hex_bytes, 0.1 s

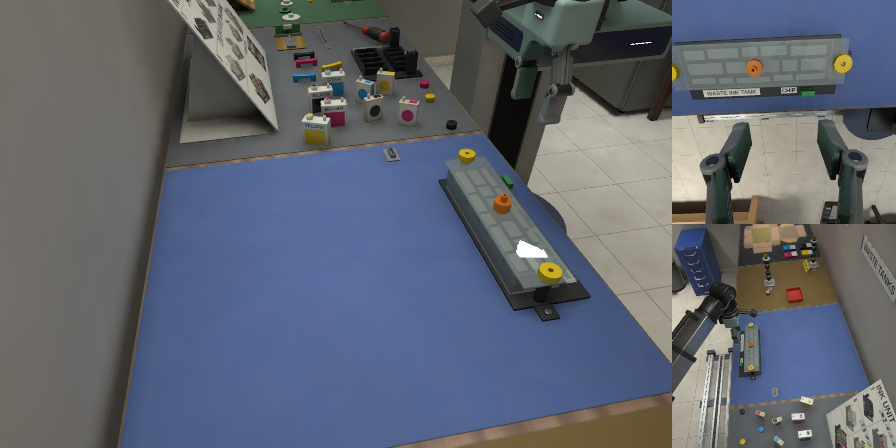R 253 291 560, 0 100 0, -17 0 98, 60. Base. Camera 480, -2 66 75, 100 2 0

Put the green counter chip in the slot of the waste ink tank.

done
